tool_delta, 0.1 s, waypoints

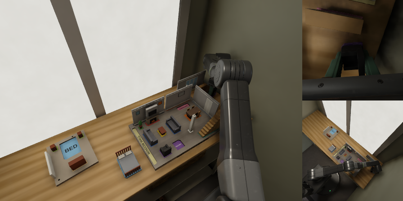R 380 698 790, 0 100 0, 69 0 72, 37. Base. Camera 731, -1 70 71, 100 2 0

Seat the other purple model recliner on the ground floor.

R498492424500500500492 B500500500
